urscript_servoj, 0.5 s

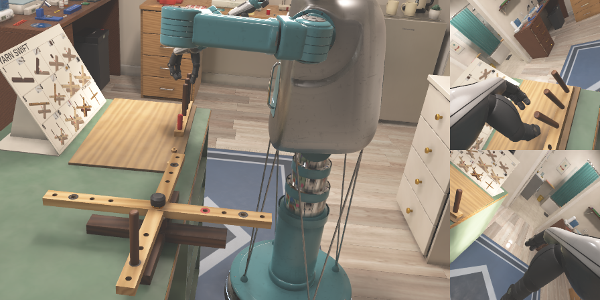R joints 45 124 -49 138 80 -34 37, 349 -419 1016, 0 0 -100, 100 0 0, 96, tips 15 -12 123, 21 106 124, 4 106 125. L joints 100 17 -98 117 51 -77 85, 439 -26 960, 0 0 -100, -93 37 0, 42, tips 15 -18 125, 24 -75 126, 7 -75 125. Torso joints 287. Base. Camera 75 1348 1436, 14 -88 -46, -98 -19 8
servoj([0.7919, 2.1632, -0.8580, 2.4134, 1.4011, -0.5894, 0.6509]) # right
rq_move(0) # right
set_thumb([0.015, -0.012, 0.123]) # right
set_index([0.021, 0.106, 0.124]) # right
set_middle([0.004, 0.106, 0.125]) # right
servoj([1.7534, 0.3002, -1.7155, 2.0450, 0.8965, -1.3406, 1.4862]) # left
rq_move(143) # left
set_thumb([0.015, -0.018, 0.125]) # left
set_index([0.024, -0.075, 0.126]) # left
set_middle([0.007, -0.075, 0.125]) # left
set_torso([0.287])
set_base([0.000, 0.000, 0.0000])

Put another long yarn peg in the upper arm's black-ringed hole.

servoj([0.7924, 2.1634, -0.8591, 2.4129, 1.4026, -0.5878, 0.6493]) # right
servoj([1.7409, 0.2775, -1.7185, 2.0243, 0.8851, -1.3364, 1.4843]) # left
rq_move(149) # left
set_thumb([0.015, -0.022, 0.125]) # left
set_index([0.024, -0.072, 0.126]) # left
set_middle([0.007, -0.073, 0.125]) # left
set_base([0.000, 0.000, 0.0001])
